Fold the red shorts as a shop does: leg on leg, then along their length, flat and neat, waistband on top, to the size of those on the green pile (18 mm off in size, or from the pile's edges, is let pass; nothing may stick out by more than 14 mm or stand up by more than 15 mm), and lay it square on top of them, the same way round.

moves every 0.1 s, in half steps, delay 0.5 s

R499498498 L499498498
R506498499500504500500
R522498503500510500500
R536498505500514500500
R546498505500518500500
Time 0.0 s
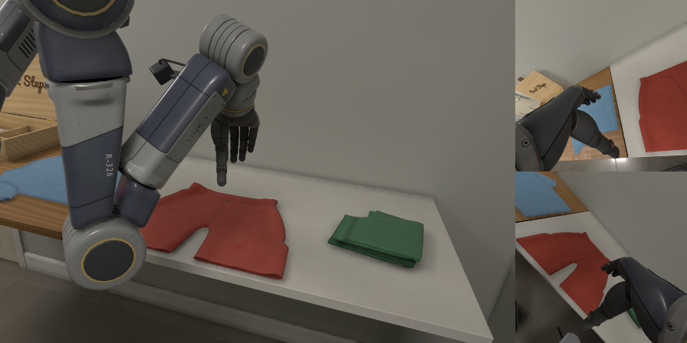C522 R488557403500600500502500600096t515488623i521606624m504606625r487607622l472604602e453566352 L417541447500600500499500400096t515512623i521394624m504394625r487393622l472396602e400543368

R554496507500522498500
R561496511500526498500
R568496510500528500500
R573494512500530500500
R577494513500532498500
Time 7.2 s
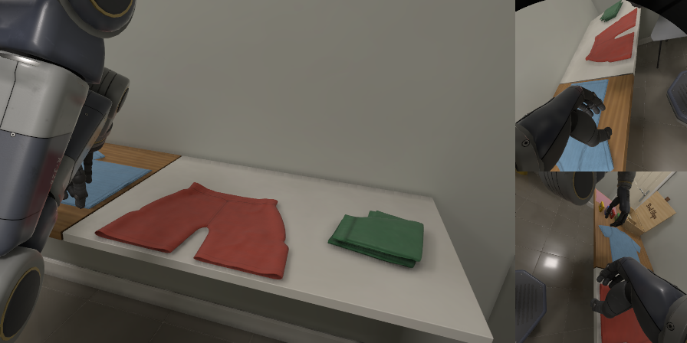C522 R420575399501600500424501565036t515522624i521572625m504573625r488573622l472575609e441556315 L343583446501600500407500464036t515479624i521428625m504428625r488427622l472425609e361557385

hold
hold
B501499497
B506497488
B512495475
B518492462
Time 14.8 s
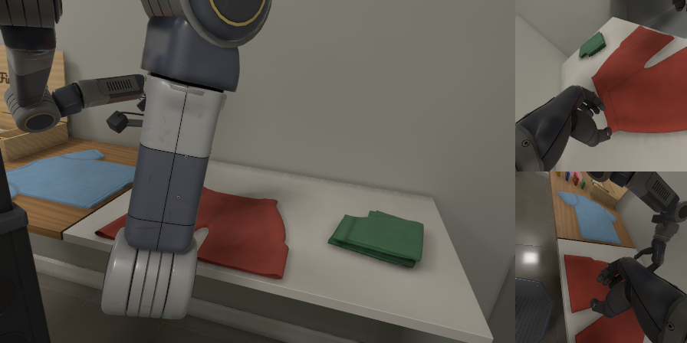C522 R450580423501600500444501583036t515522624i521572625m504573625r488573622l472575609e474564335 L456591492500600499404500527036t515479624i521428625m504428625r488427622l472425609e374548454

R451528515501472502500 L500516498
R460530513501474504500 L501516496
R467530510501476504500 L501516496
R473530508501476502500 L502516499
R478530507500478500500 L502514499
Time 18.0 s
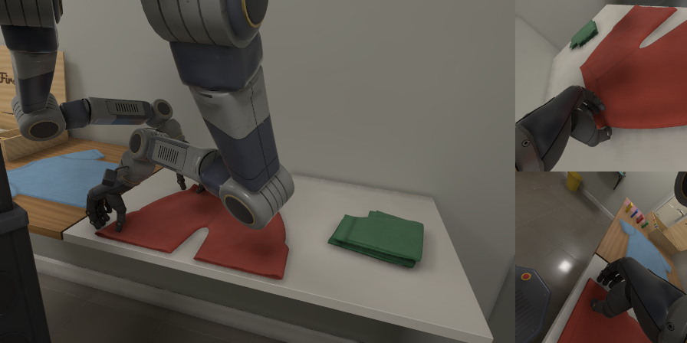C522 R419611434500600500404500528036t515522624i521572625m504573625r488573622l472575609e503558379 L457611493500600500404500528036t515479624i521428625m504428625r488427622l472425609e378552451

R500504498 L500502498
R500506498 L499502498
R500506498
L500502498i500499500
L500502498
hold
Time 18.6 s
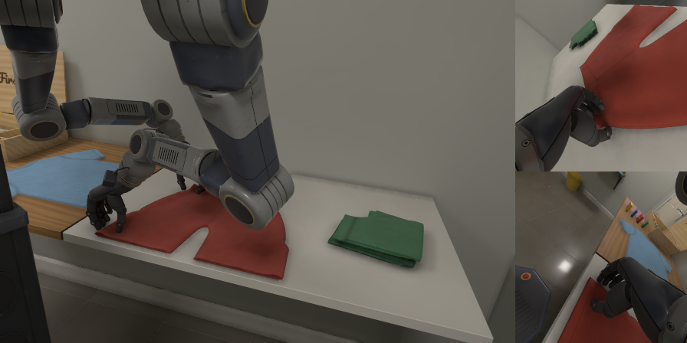C522 R419612435500600500404500528036t515522624i521572625m504573625r488573622l472575609e503558379 L457611493500600500404500528036t515479624i521428625m504428625r488427622l472425609e378552451

hold
Rt500500501 L500502498
hold
Lm500500501
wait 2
Rt500506500i500495500m500495500r500495500l500495500 Lt500495500i500504500m500505500r500505500l500505500
hold
Rt500507499i500495500m500495500r500495500l500495500 Li500504500m500505500r500505500l500505500
R500504498t500507499i500495500m500495500r500495500l500495500 Lt500496500i500504500m500505500r500505500l500505500
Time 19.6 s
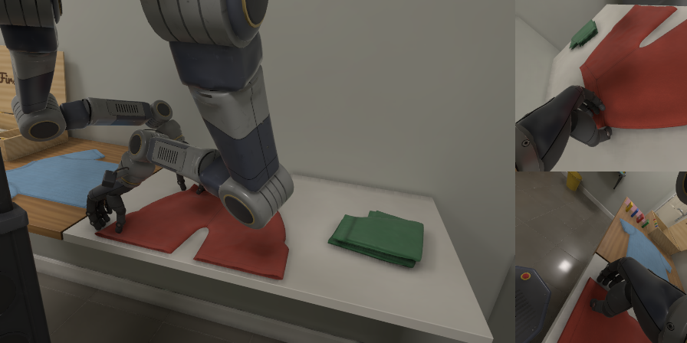C522 R418612435500600500404500528036t515521625i521572625m504573625r488573622l472575609e502558380 L457612493501600500404500528035t515479624i521428625m504428625r488427622l472425609e378552451

Rt500506499i500495500m500495500r500495500l500495500 Lt500496500i500504500m500505500r500505500l500505500
Rt500505500i500495500m500495500r500495500l500495500 Lt500496500i500504500m500505500r500505500l500505500
Rt500504500i500494500m500495500r500495500l500495500 L499504498t500496500i500504500m500505500r500505500l500505500
Rt500504500i500494500m500495500r500495500l500495500 Lt500496500i500504500m500505500r500505500l500505500
R499506496t500505500i500494500m500495500r500494500l500495500 Lt500496500i500504500m500504500r500505500l500505500
Rt500506500i500494500m500495500r500494500l500495500 Lt499496500i500504500m500504500r500505500l500505500
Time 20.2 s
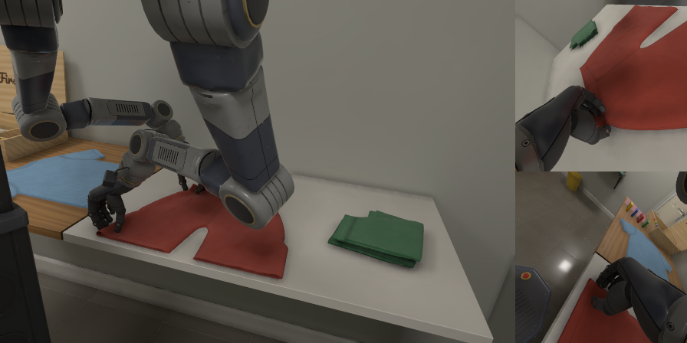C522 R419612435501600500404501528023t515527624i521565626m504565625r488565622l472568609e502558380 L457612493501600500404500528024t515473624i521434625m504434625r488435622l472432609e378552451

Rt501502500i500493500m500494500r500494500l500494500 Lt499495500i500504500m500504500r500505500l500505500
R500506498i500493499m500494499r500494500l500494500 Lt500495500i500504500m500504500r500505500l500506500
Ri500493498m500494499r500494500l501494500 Lt500494500i500504500m500504500r500506500l501506500
R500504498m500494500r500494500l501494500 Lt500494499i500505500m500504500r500506500l501506500
Ri500497499m500495500 Lt500493499i500505500m500505500r500505500l501505500
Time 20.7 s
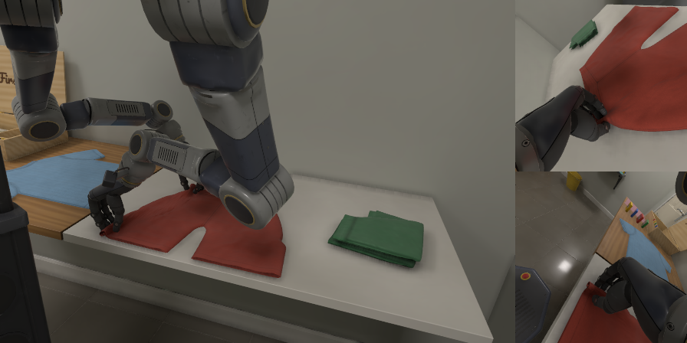C522 R419612435500600500404500528013t514530625i521557626m504559626r488557622l472560609e502558380 L457612493501600500404500528012t516467624i521440625m504441625r488442622l472440609e378552450

R501506496t501504499i500501500m500499500r500498499 L498504500t500497499i500506499m500505500
Rt502518495i499493498m500497498 Li500502499m500506500
Rt504532488i498486494m501494496 L498504500t500488497i499506498m500502499r500501499
Rt506539481i497480490m501491494 Lt502473490i499513495m500505497
L496502499t504462481i498520491m501508494
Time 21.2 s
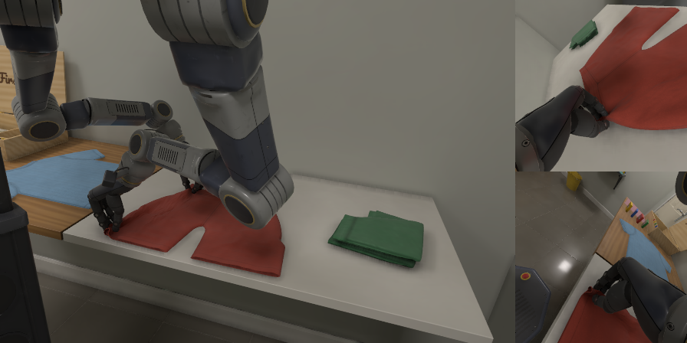C522 R419612435500600500404500528004t514530625i521549625m504550626r487548622l472551610e502558380 L457612493501600500404501528004t515464625i521445626m504445625r487450622l472449610e378552451

Rt506537481i497479489m500489494 Lt504460478i498523489m501510494
hold
R500506498t506537481 L500504498
R500506498i497478489
Lt504460479m500511495
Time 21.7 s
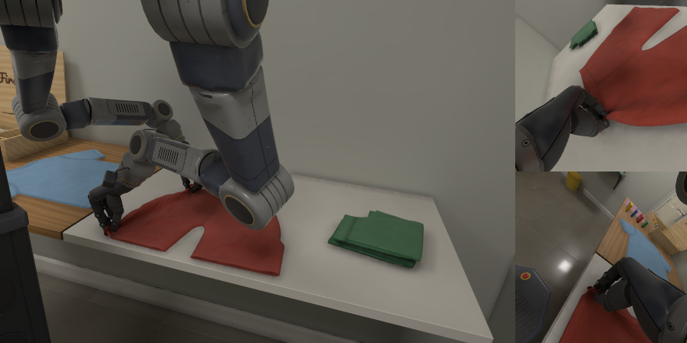C522 R419612435500600500404500528000t514535624i522549625m505550625r487547621l473549609e502558380 L457612493500600500404500528001t516462625i521446626m504447625r487453621l473451609e378552451

Rt506537481
Rt506538481m503489495
Li498524489
Rm503488495
Rt506538481 Lt505460478
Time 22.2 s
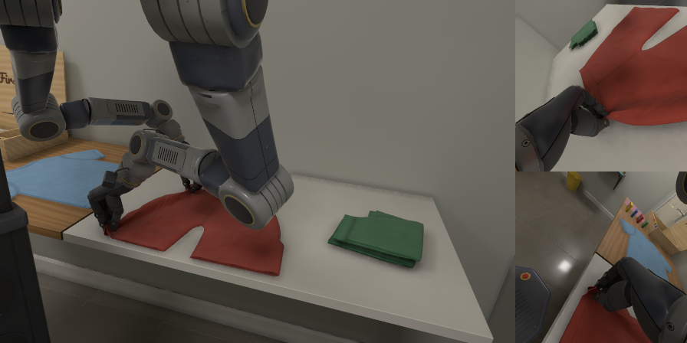C522 R419612435500600500404500528000t514536624i521549625m502549625r487547621l473549609e502558380 L457612493500600500404500528000t516462625i521446626m504447625r487453621l473451609e378552451

Rm502487493 Lt505459478
hold
Rt506539480
Li498525489m502511495
L500502500
hold
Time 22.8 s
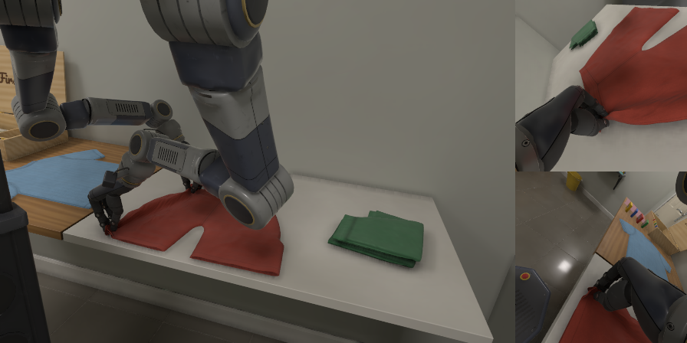C522 R419612435500600500404500528000t515536624i522549625m507549626r487547621l473549609e502558380 L457611493500600500404500528000t515462625i520446626m503448625r487453621l473451609e378552451

L499504498i497524488m502512494
Lt504457477
hold
hold
hold
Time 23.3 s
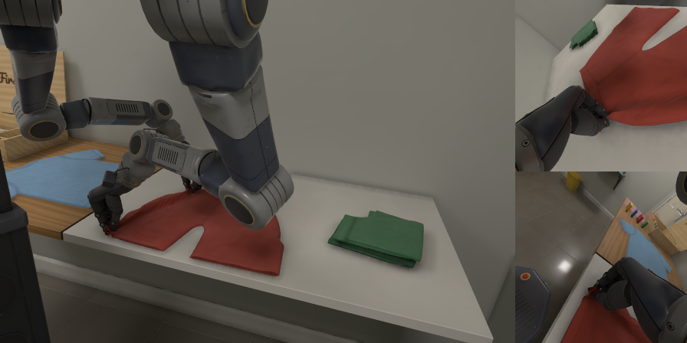C522 R418612435500600500404500528000t513536624i522549625m502549626r487547621l473549609e502558380 L457611493500600500404500528000t516462625i521447626m503448626r487453621l473451609e378552451

R503498497 L500500498
R503490497500500502500 L500496498
R503482497 L503490497500500502500
R505476495501500502500 L503486497501500502500
R510474494 L505484495
R512472495 L505484495501500502500
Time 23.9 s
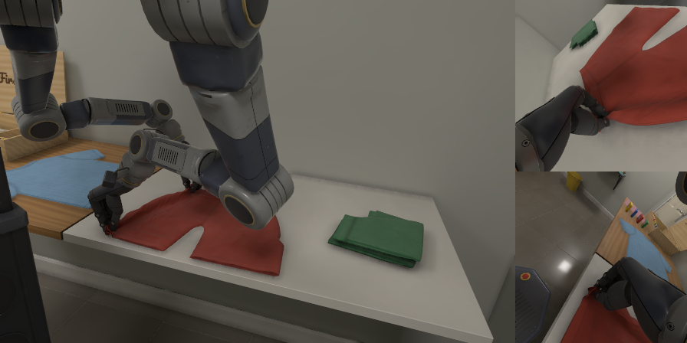C522 R418612435500600500404500528000t514536624i522549625m502549626r487547621l473549609e502558380 L457611493500600500404500527000t517462626i522447627m508448626r487453621l473451609e378552451

R514470495 L507482496
R518468494500500502500 L509482496
R521466491 L511480497500500502500
R523464489501500502500 L514480493
R527462490 L516478492501500502500
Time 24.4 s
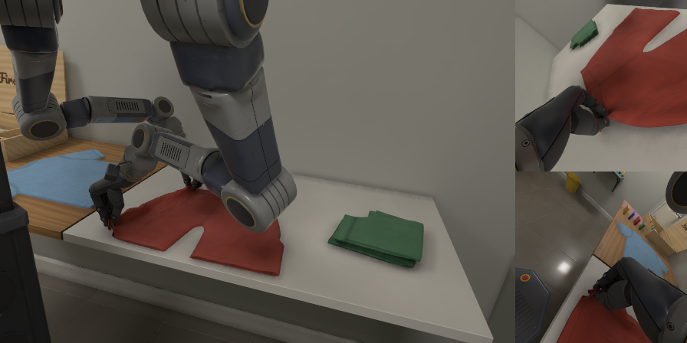C522 R420607434499600500404499528000t513538624i522549625m502549626r487547621l473549609e504559378 L458609493499600500404499527000t517462626i522447627m508448626r487453621l473451609e378552451

R531460489 L516478494
R536460488500500502500 L518478494
R540460487 L522478493501500502500
R545460486500500502500 L525476492
R547460485e517500480 L527476490
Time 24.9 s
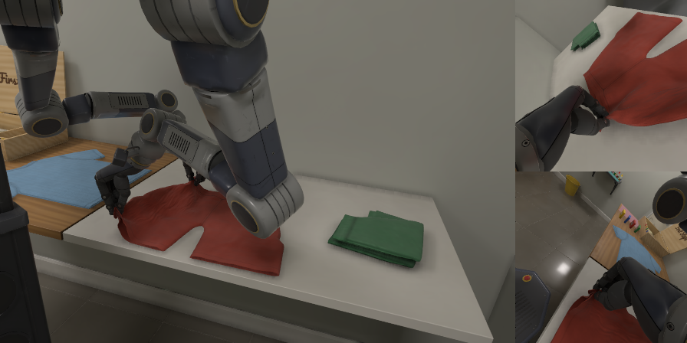C522 R425598433497600501404497528000t513538624i522549625m502549626r487547621l473549609e506559374 L460604492497600500404497528000t517462626i522447627m508448626r487453621l473451609e379551453

R549462483500500502500 L527478492500500502500
R553464484 L527480490
R556468483500498502500 L530482489501500502500
R558472481 L531482489501500502500e519486525
R562476482501500502500 L533484490501500502500
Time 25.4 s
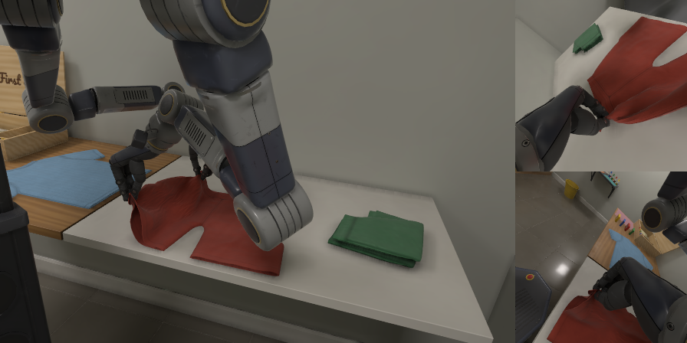C522 R435587430495600501404495528000t513538624i522549625m502549626r487547621l473549609e509561368 L466598491495600501404495528000t517462626i522447627m508448626r487453621l473451609e381549457

R564480483 L533488490
R564486481 L533490490501500502500
R564490481500500500500 L533492490
R562496480500500502500 L535494490
R562502480 L533498490501500502500
